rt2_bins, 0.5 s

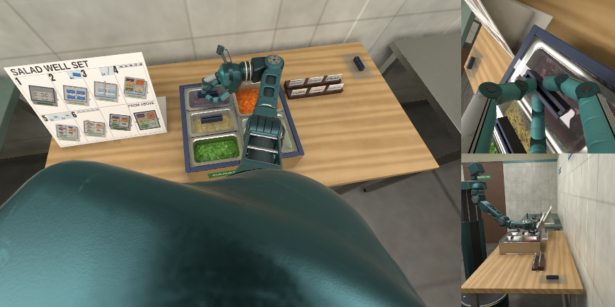R 474 349 146, -37 66 -65, 47 -47 -75, 12, tips 0 -11 150, 14 8 151, -13 7 151. Base. Camera 82 29 716, 35 20 -91, 49 -87 0

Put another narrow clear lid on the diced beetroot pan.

0 128 128 127 116 133 128 255 128 128 128 128 128 128 128 128 128 128 128 128
